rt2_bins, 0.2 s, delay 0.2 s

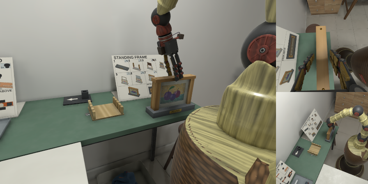R 414 -252 989, -13 -37 -92, -94 33 0, 60. Base. Camera 16 414 1163, 66 -67 -35, -71 -71 3

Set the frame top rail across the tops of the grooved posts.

0 130 134 150 128 128 128 62 128 128 128
